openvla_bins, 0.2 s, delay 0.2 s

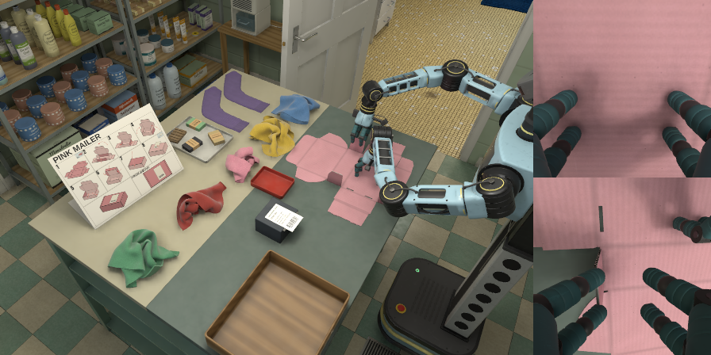R 389 -162 1729, -10 78 62, -51 50 -70, 31, tips 19 -22 130, 19 25 131, -19 25 131, -19 -22 130. L 420 -7 1682, -1 68 73, -85 -39 35, 76, tips 18 46 131, 19 -46 131, -19 -46 131, -19 46 131. Base. Camera 1233, 1 -69 -73

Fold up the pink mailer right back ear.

122 142 130 121 124 131 74 128 126 129 128 128 128 128 128 128 128 127 129 128 128 128 128 128 128 177 128 129 128 128 127 128 128 128 128 128 128 128 128 128 128
